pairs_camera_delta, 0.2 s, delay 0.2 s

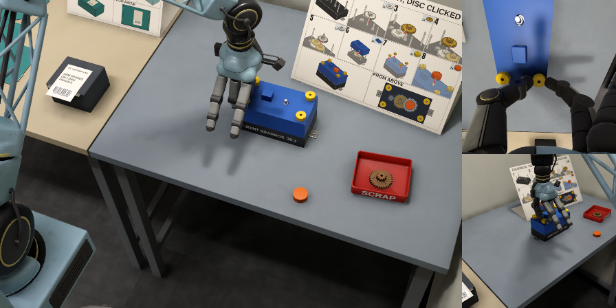R 32 -143 1560, 6 59 81, -40 76 -52, 19, tips 0 -22 176, 30 126 156, 0 20 178, -30 126 155. Base. Camera 1291, -6 -59 -80

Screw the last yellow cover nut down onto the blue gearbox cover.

position x=+0 y=-1 z=+0 rotation rx=+1.7 ry=+17.9 rz=+24.3 grip=-15 thumb thumb_x=+0 thumb_y=+9 thumb_z=-3 index index_x=+0 index_y=+0 index_z=+0 middle middle_x=+0 middle_y=-14 middle_z=-5 ring ring_x=+0 ring_y=+0 ring_z=+0 | base forward=+0 left=+0 turn_left=+0.0
